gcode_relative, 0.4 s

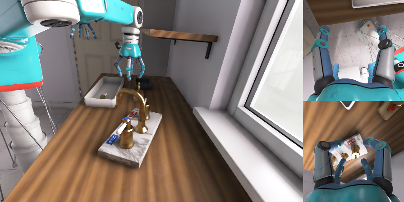R 396 -464 199, 0 0 -100, 75 -66 0, 64, tips 0 -39 123, 38 0 123, 0 39 124, -39 0 123. L 413 74 298, 0 0 -100, 0 -100 0, 126, tips 0 73 123, 73 0 123, 0 -73 123, -73 0 123. Base. Camera 46 -966 379, 63 64 -44, 74 -67 9

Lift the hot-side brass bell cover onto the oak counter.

T1 G91 G1 X13.3 Y-65.3 Z0.2 A-0.2 B0.1 C-15.5 S63.8
